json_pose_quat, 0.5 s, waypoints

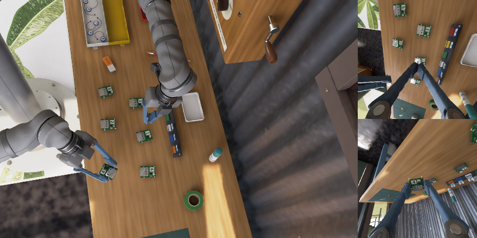R 633 -43 75, 60 18 -78, -26 97 2, 38. L 622 163 116, -13 -22 -97, 64 73 -25, 1. Camera 842 -194 1165, -13 37 -92, 77 63 14
{"right": {"position": [0.633, -0.043, 0.075], "rotation": [0.327, -0.119, 0.936, 0.054], "gripper": 0.038}, "left": {"position": [0.622, 0.163, 0.116], "rotation": [0.023, -0.347, -0.929, 0.129], "gripper": 0.001}}

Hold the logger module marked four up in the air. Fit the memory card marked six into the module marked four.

{"right": {"position": [0.568, -0.031, 0.096], "rotation": [0.471, -0.281, 0.827, 0.128], "gripper": 0.028}, "left": {"position": [0.572, 0.036, 0.158], "rotation": [0.064, -0.362, -0.868, 0.333], "gripper": 0.000}}
